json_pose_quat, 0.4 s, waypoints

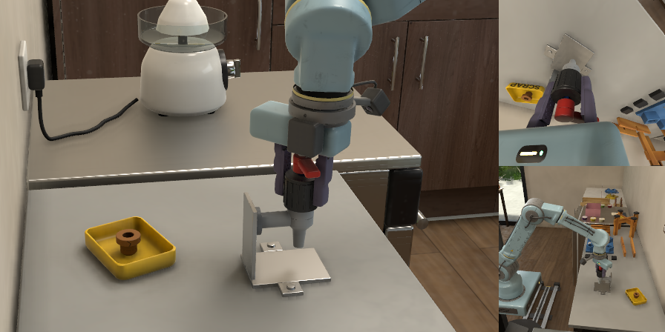R 572 8 102, 0 0 -100, -71 71 0, 37. Camera 820 788 495, -20 -89 -41, -98 20 3
{"arm": {"position": [0.572, 0.008, 0.102], "rotation": [0.002, -0.384, 0.923, 0.001], "gripper": 0.037}}

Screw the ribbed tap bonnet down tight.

{"arm": {"position": [0.587, 0.012, 0.101], "rotation": [-0.003, 0.049, 0.999, 0.005], "gripper": 0.000}}
